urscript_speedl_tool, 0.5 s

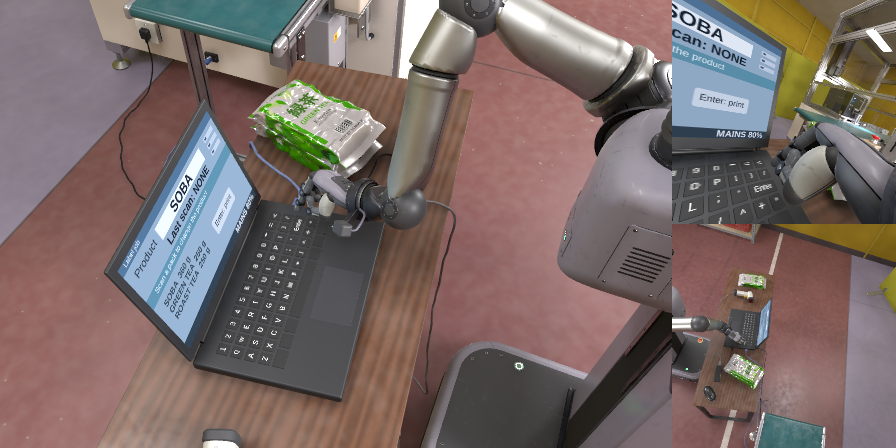R -62 791 654, -62 79 2, -42 -36 83, 0, tips 18 37 67, 14 41 105, 5 37 63, -8 33 55. Camera 858, 0 79 62, 100 0 0

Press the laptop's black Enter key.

speedl(in_tool([-0.043, -0.015, 0.058, -0.01, -0.01, 0.03]), a=5)
rq_move(255)
set_thumb([0.000, 0.000, 0.000])
set_index([0.000, 0.000, 0.000])
set_middle([0.000, 0.000, 0.000])
set_ring([0.000, 0.000, 0.000])
